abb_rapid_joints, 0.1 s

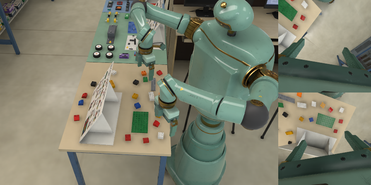R joints 113 45 -94 120 -109 112 -142, 375 -170 390, 0 0 -100, 0 100 0, 110. L joints 117 34 -106 101 139 -101 95, 451 150 375, 0 0 -100, 0 100 0, 110. Torso joints 424. Base. Camera 851 700 1213, -32 -64 -70, -89 45 0
T_ROB_R: MoveAbsJ [113.1,44.7,-94.4,119.6,-109.5,111.5,-141.7], vmax, fine, tool0;
T_ROB_R: g_MoveTo 110.0;
T_ROB_L: MoveAbsJ [116.6,34.2,-105.9,101.5,139.1,-101.2,95.1], vmax, fine, tool0;
T_ROB_L: g_MoveTo 110.0;
Set_torso [424.1];
Set_base [0.0,0.0,0.0];

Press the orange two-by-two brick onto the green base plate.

T_ROB_R: MoveAbsJ [113.1,44.6,-94.4,119.6,-109.5,111.5,-141.7], vmax, fine, tool0;
